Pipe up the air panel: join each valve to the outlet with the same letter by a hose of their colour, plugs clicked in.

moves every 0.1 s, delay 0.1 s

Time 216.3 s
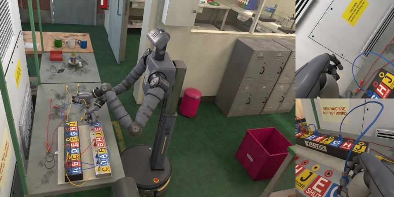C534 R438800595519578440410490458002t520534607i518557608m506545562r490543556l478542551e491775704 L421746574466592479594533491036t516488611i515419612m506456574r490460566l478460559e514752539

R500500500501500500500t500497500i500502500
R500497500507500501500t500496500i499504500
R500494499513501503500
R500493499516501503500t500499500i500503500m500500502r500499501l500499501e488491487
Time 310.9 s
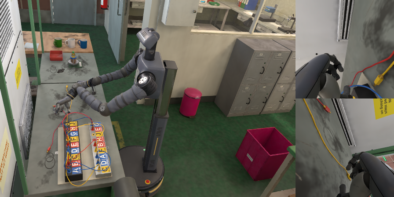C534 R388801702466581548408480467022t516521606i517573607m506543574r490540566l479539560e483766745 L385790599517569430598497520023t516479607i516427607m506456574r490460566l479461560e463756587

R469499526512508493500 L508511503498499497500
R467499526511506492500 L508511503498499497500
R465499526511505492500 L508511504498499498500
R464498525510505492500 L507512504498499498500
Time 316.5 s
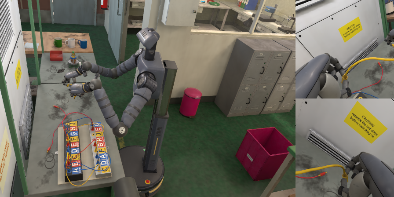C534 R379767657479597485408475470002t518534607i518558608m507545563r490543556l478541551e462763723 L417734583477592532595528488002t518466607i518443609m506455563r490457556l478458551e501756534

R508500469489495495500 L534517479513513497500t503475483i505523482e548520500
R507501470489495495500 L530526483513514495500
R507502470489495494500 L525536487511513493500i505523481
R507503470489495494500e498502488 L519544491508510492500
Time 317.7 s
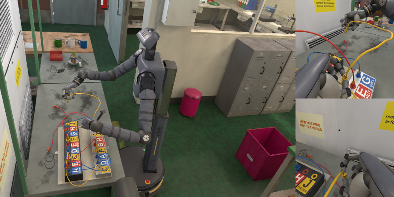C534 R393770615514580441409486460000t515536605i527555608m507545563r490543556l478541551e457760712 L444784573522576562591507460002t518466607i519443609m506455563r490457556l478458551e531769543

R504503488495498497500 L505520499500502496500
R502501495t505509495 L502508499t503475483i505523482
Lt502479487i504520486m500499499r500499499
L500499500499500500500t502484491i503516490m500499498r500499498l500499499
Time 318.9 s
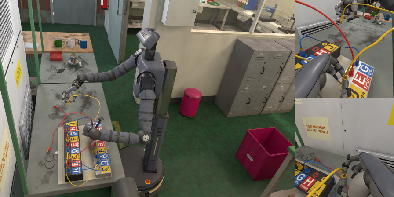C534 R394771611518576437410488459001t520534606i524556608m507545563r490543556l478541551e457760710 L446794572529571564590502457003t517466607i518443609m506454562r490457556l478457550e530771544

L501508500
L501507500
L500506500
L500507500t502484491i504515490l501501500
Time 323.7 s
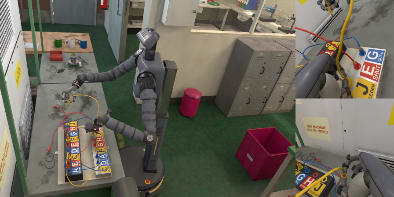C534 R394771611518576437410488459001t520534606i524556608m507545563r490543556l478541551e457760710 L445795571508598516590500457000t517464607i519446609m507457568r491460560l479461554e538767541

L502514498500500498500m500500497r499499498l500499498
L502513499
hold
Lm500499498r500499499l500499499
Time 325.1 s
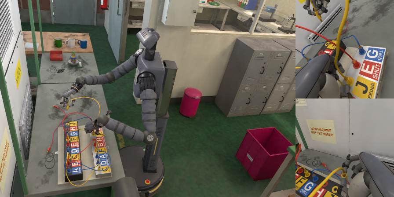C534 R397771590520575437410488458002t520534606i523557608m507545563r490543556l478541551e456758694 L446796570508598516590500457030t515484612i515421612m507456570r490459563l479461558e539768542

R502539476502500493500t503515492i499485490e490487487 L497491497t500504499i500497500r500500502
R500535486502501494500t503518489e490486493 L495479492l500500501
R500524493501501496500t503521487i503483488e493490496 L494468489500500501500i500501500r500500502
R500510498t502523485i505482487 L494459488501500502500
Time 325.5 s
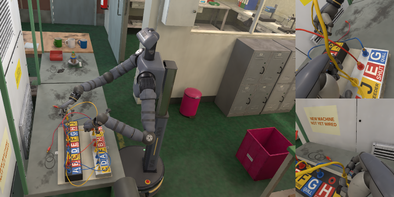C534 R398785583526575439409497459002t522534607i518557608m507545563r490543556l478541551e453754690 L444790568507599516590500457036t515488611i515418612m507456574r490459564l479461559e537766540

R500502500500500499500i504482488 L495454490502500504500r500501501
Rt499517490i503485491m500500499r500500499l500501499 L496451493502500505500
Rt497510495i502489494m500500498r500501499 L498451496503499506500
Rt497508496i502490495m500500499 L498451497504499508500e490494495
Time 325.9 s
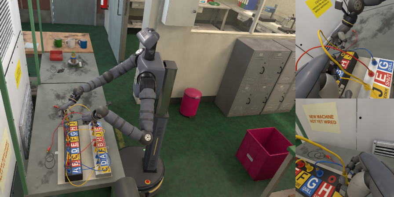C534 R398786583527574439409498458000t524536606i519557608m507545562r490543555l478542551e452753690 L442769564501598518590507458035t515488611i515419612m507456574r490460566l479461559e532761534

Ri502490494 L497452496503499509500e489496496
Rt498510495m500500501r500499500 L495453494502498510500
L491459490499495511500
L485470484495491512500
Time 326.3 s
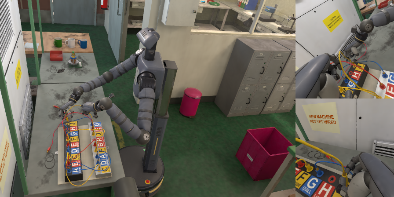C534 R398786583527574439409498459001t522535606i518557608m507545562r490543555l478542550e452753690 L440748561485597520589522461035t515488611i515419612m507456574r490460566l479461559e527758531

L480482479492489511500
L478492477490487510500
L477499476489487508500
L477504476488487507500
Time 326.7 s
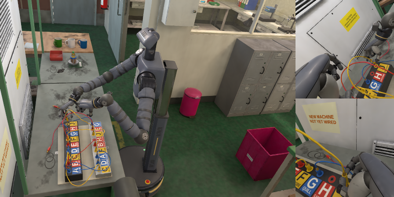C534 R398786583527574439409498459001t522535606i518557608m507545562r490543555l478542550e452753690 L429741549468595500592531474035t515488611i515419612m507456574r490460566l479461559e524755528

L480509479489488505500
L484513484491490503500
Rt498510495r499500501l500499501 L490511490494493502500
hold
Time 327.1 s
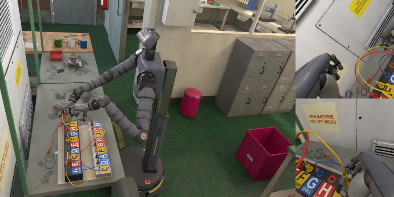C534 R398786583527574439409498459001t522535606i518557608m507545562r490543555l478542550e452753690 L423745541465592484593532483035t515488611i515419612m507456574r490460566l479461559e524756529

L500501500
hold
hold
R500505498496500504500e501503504
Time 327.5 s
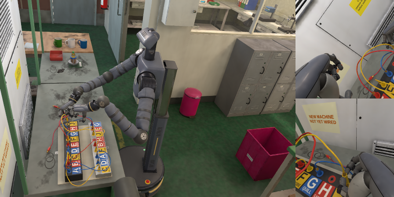C534 R398786583527574439409498459001t521535606i518557608m507545562r489543556l478541551e452753690 L422746541465592482593533484035t515488611i515419612m507456574r490460566l479461559e524756529

R500510497492500507500e503505507
R500512499494500504500t498511493i502488492e502503505
R500509500497500501500t498510494i502489493e499499502
R500506499e497497501
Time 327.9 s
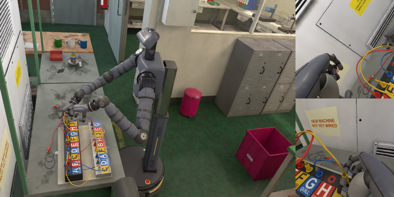C534 R398790582523570433409490459001t518535606i524557608m507545562r489543556l478541551e452754692 L422746541465592482593533484035t515488611i515419612m507456574r490460566l479461559e524756529

R500505500e497497501
R501506503t502512494i503486491
R501507505t502514493i504484490
R500510504t502516492i504482488
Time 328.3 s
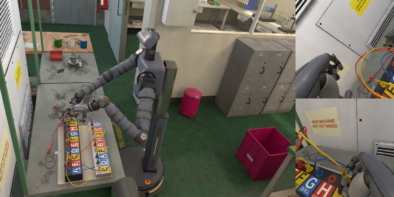C534 R398790581522570432410489459001t518535605i519558608m507545562r489543556l478541551e451753692 L423746541465592482593533484035t515488611i515419612m507456574r490460566l479461559e524757529

R500512504t502518490i505481486
R500510502501500499500t501520489i505479485
Ri505480485
Rt501515493i504483489m500500499r500501499l500501499
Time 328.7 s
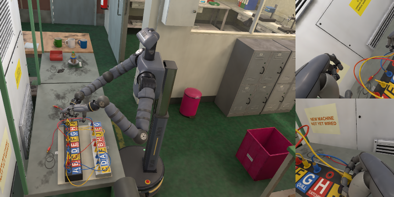C534 R398794583523570433409490459000t519536604i519557607m507545562r489543556l478541551e452754692 L422746541465592482593533484035t515488611i515419612m507456574r490460566l479461559e524757529

Rt501511496i503487492r500501498
Rt501508497i502489493
Rr500500499l501500500
Rm500500501r500500501
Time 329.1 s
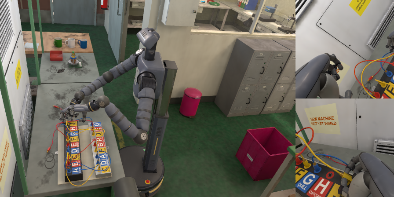C534 R398794583523571433409490459001t518535606i518557607m507545561r490544555l477542550e452754692 L422746541465592482593533484035t515488611i515419612m507456574r490460566l479461559e524757529

hold
hold
hold
hold
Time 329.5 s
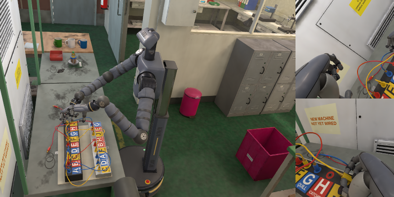C534 R398794583523571433409490459001t518534606i519556607m507545562r490544556l478542550e452754692 L422746541465592482593533484035t515488611i515419612m507456574r490460566l479461559e524757529

hold
hold
hold
Rt500507497i501493497
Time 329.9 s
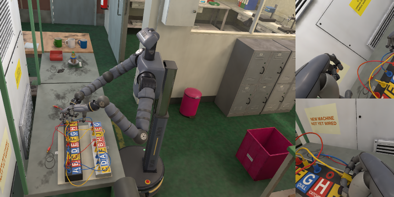C534 R398794583523571433409490459001t518534606i519556607m507545562r490544556l478542550e452754692 L422746541465592482593533484035t515488611i515419612m507456574r490460566l479461559e524757529

Rt500502499i500498499
Rt500499500i500501500
R501500499501500501500t500497500i500502499
R501497499506500502500t500496500i500503499
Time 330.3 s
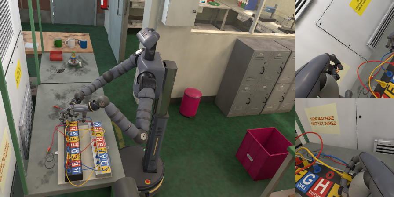C534 R398794583523571433409490459003t518533606i518558608m507545562r490544556l478542550e452754692 L422746541465592482593533484035t515488611i515419612m507456574r490460566l479461559e524757529

R501495500512501503500e490487497
R500493500516501503500i500501500e487480496
R499494501516501503500e486477494
R500494500516500504500t500501500i500501501m500499503r500498502l501498502e486475492
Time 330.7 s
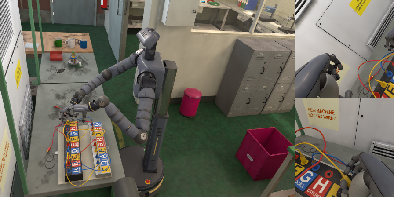C534 R398792583518583447409493458008t518530606i518561607m507545562r490544556l478542550e449749691 L422746541465592482593533484035t515488611i515419612m507456574r490460566l479461559e524756529

R500494501516500504500i500502501m500498507r500499504l500499503e487474489
R500494501516501503500i499502501m500498507r500499504l501498506e489473486
R500495500516501503500t499500500m500499507r500497505l500499503e492475483
R500495500516501504500t499500500m500500505r500497504l501498503e496481480
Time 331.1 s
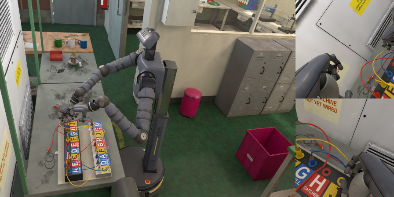C534 R398790584512594468409497458007t518531606i518562608m507543570r490542560l478540555e444738686 L422746541465592482593533484035t515488611i515419612m507456574r490460566l479461559e524756529

R500495500515501503500r500498503l501499503
R500497500509500502500r500500502
Rr500500502
R500500501501500500500l500500502
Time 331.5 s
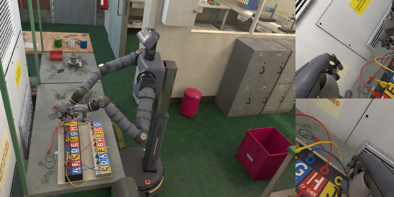C534 R397789584507598484409500458007t517531606i518563608m507543573r490539564l479539558e443731679 L422746541465592482593533484035t515488611i515419612m507456574r490460566l479461559e524756529

Rm500500501r500501501
Rr500501501
Rt500504500i500496500
Rt500505500i501495500
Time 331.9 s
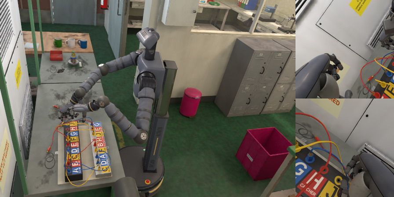C534 R397789585507599484409500458007t517531606i518563608m507543574r490540566l478539560e443731678 L422746541465592482593533484035t515488611i515419612m507456574r490460566l479461559e524756529

Ri501495500
Ri501495500
Rt500501500i500495500
Rt500502500i500495500
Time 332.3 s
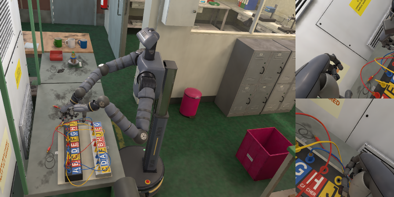C534 R397789585507599484409500458000t517536606i519555608m507543574r490540566l478539560e443731678 L422746541465592482593533484035t515488611i515419612m507456574r490460566l479461559e524756529

Rt500502500i500496499
Rt500503500
Rt500504500
Rt500504500i500499500
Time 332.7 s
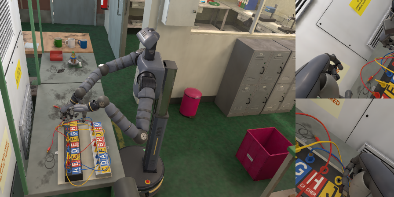C534 R397789585507599484409500458000t517538606i519552608m507543574r490540566l478539560e443731678 L422746541465592482593533484035t515488611i515419612m507456574r490460566l479461559e524756529

Rt500504500
Rt501502498i501497498m500500499r500500499l500500499
R500502500i501496498m500500497r500500497l501500497
R500506501
R499509501500500499500t500502499m500500497r500500497l501500497
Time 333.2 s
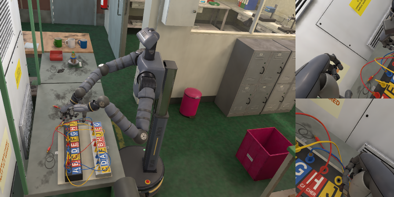C534 R397790585507599484409500458000t518540606i520551608m507543572r490540564l479539558e444732678 L422746541465592482593533484035t515488611i515419612m507456574r490460566l479461559e524756529

R499510502501500498500m500500497r500501498l500501498
R500509501
R500505500m500501498r500501499l500501499
R500501500
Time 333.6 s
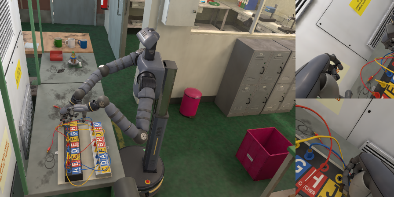C534 R397794585509599485409502458000t518540606i520551608m507543569r490541561l479540556e445733677 L422746541465592482593533484035t515488611i515419612m507456574r490460566l479461559e524756529

Rt500502499i500498499
hold
Ri500499499
R501500499500500501500t500499499i500502499m500500502r500500501l500500501
R502500498499500502500t500494501i499508500r500500502l500500502
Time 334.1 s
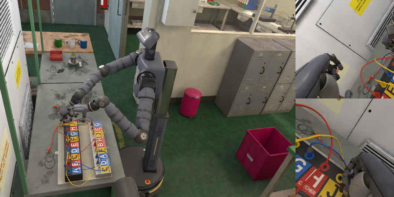C534 R397794585509599485409502458000t517539606i519551608m507544568r490541561l479540555e445733677 L422746541465592482593533484035t515488611i515419612m507456574r490460566l479461559e524756529

Rt500491501i499511501m499501503r500501503l500500503
Ri498510501m499500502r500500502l500500502
Rt500496500i499505500m500500502r500500502
R500499500m500500502l500499501
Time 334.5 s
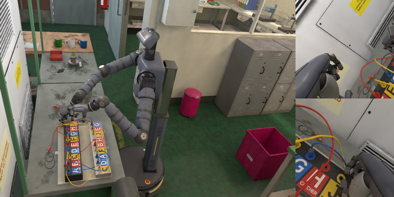C534 R397794585507599484409500458007t517531607i518563608m506544571r490541564l478540558e445734678 L422746541465592482593533484035t515488611i515419612m507456574r490460566l479461559e524756529

R500495500m500500502r500499502
R501491499
R501490499m500499501l501500501
R501491499
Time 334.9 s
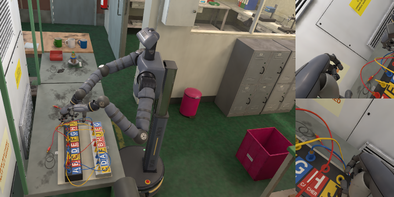C534 R398791584507599484409500458008t517530607i518564608m506544574r490540566l478539559e444732678 L422746541465592482593533484035t515488611i515419612m507456574r490460566l479461559e524756529

R500494499
hold
R500500500
hold
Rt500504500i500497500
Rt500505500i500496500
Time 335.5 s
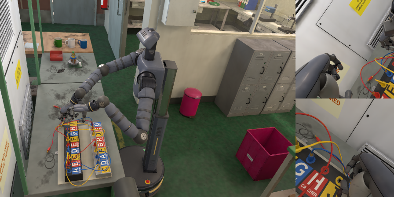C534 R398789584507599484409500458008t517531607i518563608m506543574r490540566l479539560e444732678 L422746541465592482593533484035t515488611i515419612m507456574r490460566l479461559e524756529

Ri500496500
Ri500496500
Rt500501500i500496500
Rt500501500i500495500
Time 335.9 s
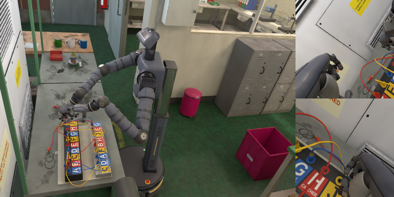C534 R398789584507599484409500458001t517535607i518559608m506543574r490540566l479539560e444732678 L422746541465592482593533484035t515488611i515419612m507456574r490460566l479461559e524756529

Rt500502500i500495500
Rt500503500i501495500
hold
Rt500504499i500498499
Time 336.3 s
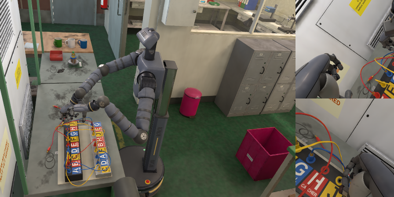C534 R398789584507599484409500458000t517537607i519554609m506543574r490540566l479539560e444732678 L422746541465592482593533484035t515488611i515419612m507456574r490460566l479461559e524756529

Rt500504499
Rt500504500
Rt501502498i501497498
R500501500t501501498m500500498r500500497l500500498
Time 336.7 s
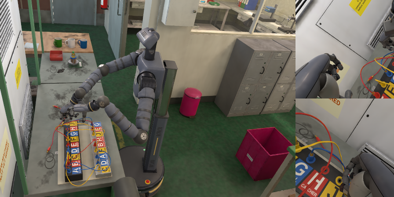C534 R398789584507599484409500458000t517541607i519553608m506543574r490540566l479539560e444732678 L422746541465592482593533484035t515488611i515419612m507456574r490460566l479461559e524756529

R500502500m500500497
R500505501m500500497r500500497l500500497
R500507501500500499500i500498499m500500497r500501498
R499509502501500499500r500501498l500501498
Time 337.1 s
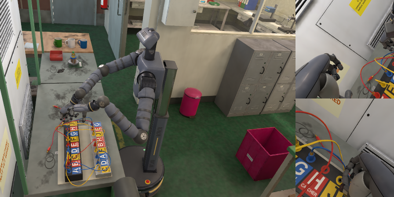C534 R398791584507599484409500458000t518540606i520552607m506543571r490540563l479539557e444732678 L422746541465592482593533484035t515488611i515419612m507456574r490460566l479461559e524756529

R499508501501500499500
Rm500500499r499500499
R500501500
hold
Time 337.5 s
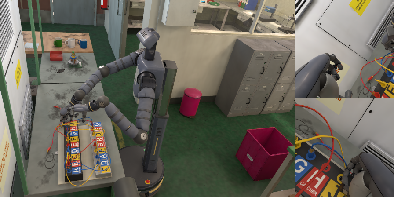C534 R397794584509599485409502458000t518540606i519552607m506543569r490541561l478540555e445733677 L422746541465592482593533484035t515488611i515419612m507456574r490460566l479461559e524756529

hold
R501500500499500501500
R501500499t500499500i500502500m500500501r500500501l501499501
R501500499499500501500t500494502i499508501m500500502r500500502l501499503
Rt500492501i499511501m500499504l501498503
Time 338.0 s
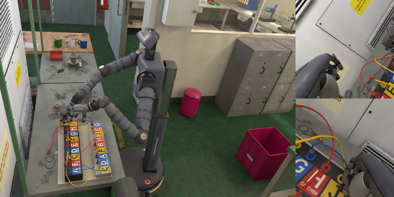C534 R398794584507598484409500458000t518538606i519555608m506543569r490541562l479540557e445734677 L422746541465592482593533484035t515488611i515419612m507456574r490460566l479461559e524756529

Rt500493500i499509500r500500502l500499502
R500499500i499505500m500500502r500500502l500500502
R501496499m500501502r500500502
R501492499r500500502
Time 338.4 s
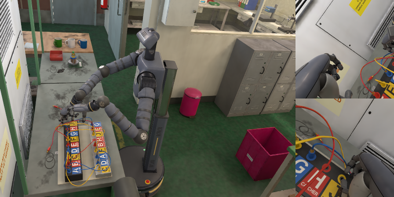C534 R398793584507598484409500458007t518531606i518564608m506543573r490540565l479539559e445734677 L422746541465592482593533484035t515488611i515419612m507456574r490460566l479461559e524756529

R501489499i500499500
R500490499
R500494499e497494499
hold
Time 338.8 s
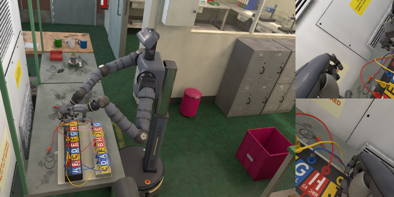C534 R398789583507598484409500458007t518531606i518563608m506543574r490540566l479539560e444732677 L422746541465592482593533484035t515488611i515419612m507456574r490460566l479461559e524757529

hold
hold
Rt500504500i501496500
Rt500505500i501495500
Ri501495500
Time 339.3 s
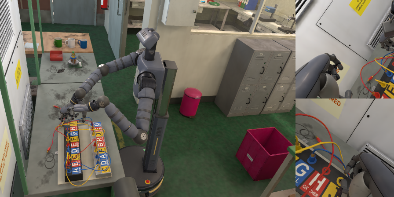C534 R398789583507598484409500458004t518533606i518561608m506543574r490540566l479539560e444731677 L422746541465592482593533484035t515488611i515419612m507456574r490460566l479461559e524757529

Ri500495500
Ri500495500
Rt500501500i500495499
Rt500502500i501496499
